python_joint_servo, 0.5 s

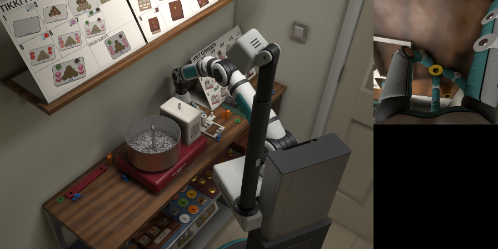R joints -11 58 70 0 51 24, 712 133 850, 1 0 -100, 97 -23 0, 30, tips 0 -23 132, 113 -37 129, 14 19 133, -13 19 133, -113 -37 129. Torso joints 701. Base. Camera -821 722 2286, 68 -28 -68, -37 -93 0
arm.servo_j([-0.199, 1.012, 1.226, 0.003, 0.896, 0.427])
arm.gripper.move(0.030)
arm.move_thumb(0.000, -0.023, 0.132)
arm.move_index(0.113, -0.037, 0.129)
arm.move_middle(0.014, 0.019, 0.133)
arm.move_ring(-0.013, 0.019, 0.133)
arm.move_little(-0.113, -0.037, 0.129)
torso.move(0.701)
base.move(0.000, 0.000, 0.000)

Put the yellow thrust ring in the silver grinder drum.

arm.servo_j([-0.198, 1.013, 1.225, 0.003, 0.895, 0.426])
arm.gripper.move(0.008)
arm.move_thumb(0.000, -0.009, 0.123)
arm.move_index(0.107, -0.035, 0.134)
arm.move_middle(0.004, 0.006, 0.123)
arm.move_ring(-0.004, 0.006, 0.123)
arm.move_little(-0.107, -0.035, 0.135)
